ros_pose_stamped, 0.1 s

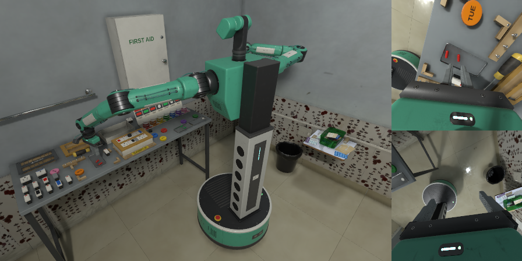R 404 -361 1076, 0 0 -100, -1 -100 0, 110. L 338 823 833, 0 -1 -100, 88 47 0, 19. Base. Camera -867 779 1605, 75 -40 -53, -49 -87 -3
right_pose: {position: {x: 0.4038, y: -0.3614, z: 1.0759}, orientation: {x: 1.000, y: -0.004, z: 0.002, w: 0.002}}
right_gripper: {position: 0.1100}
left_pose: {position: {x: 0.3379, y: 0.8232, z: 0.8326}, orientation: {x: 0.514, y: 0.858, z: -0.004, w: 0.003}}
left_gripper: {position: 0.0193}
base: {forward: 0.0000, left: 0.0000, turn_left: 0.000}

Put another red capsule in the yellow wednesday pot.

right_pose: {position: {x: 0.4039, y: -0.3615, z: 1.0759}, orientation: {x: 1.000, y: -0.004, z: 0.002, w: 0.001}}
left_pose: {position: {x: 0.3336, y: 0.8307, z: 0.8225}, orientation: {x: 0.502, y: 0.865, z: -0.004, w: 0.003}}
base: {forward: 0.0000, left: 0.0002, turn_left: 0.000}
